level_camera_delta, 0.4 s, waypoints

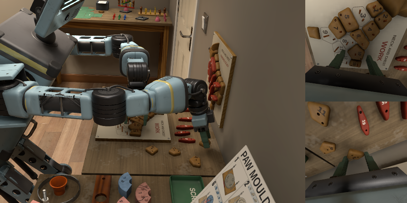R 233 645 932, 34 94 -6, 21 -1 98, 50. L -30 646 1038, 0 100 0, 99 0 -10, 64. Camera 695, 3 47 88, 100 -6 0

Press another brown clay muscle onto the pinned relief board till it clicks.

R448473544500459500490 L529475559500498500500
